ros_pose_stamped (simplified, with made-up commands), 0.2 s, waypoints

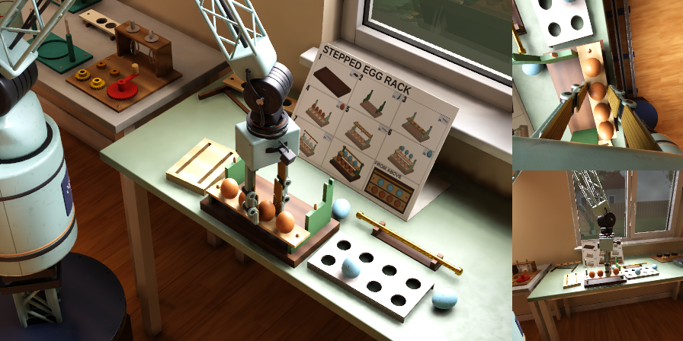R 607 -319 86, 0 0 -100, -95 -31 0, 53. Base. Camera 320 -1686 1390, 14 75 -65, 98 -18 1
pose: {position: {x: 0.6072, y: -0.3186, z: 0.0863}, orientation: {x: -0.809, y: 0.588, z: 0.000, w: 0.001}}
gripper: {position: 0.0533}
base: {forward: 0.0000, left: 0.0000, turn_left: 0.000}

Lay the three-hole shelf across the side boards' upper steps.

pose: {position: {x: 0.6073, y: -0.3186, z: 0.0866}, orientation: {x: -0.809, y: 0.588, z: 0.000, w: 0.001}}
